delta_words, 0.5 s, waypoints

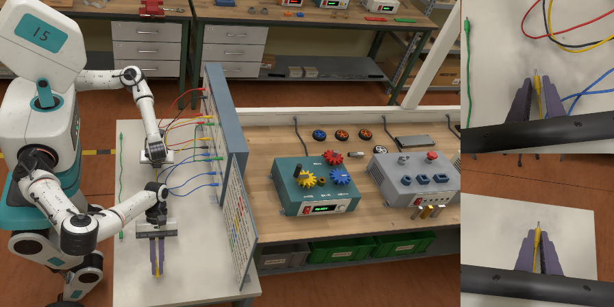R -81 1161 649, 10 82 -56, -98 0 -17, 11. L -150 1183 1150, -8 82 57, 99 1 12, 22. Base. Camera 1204, 9 68 72, 99 -13 0

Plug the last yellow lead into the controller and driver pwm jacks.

R right 0 close 11 L right 1 down 6 near 1 tipaway 0 close 22 B500500500
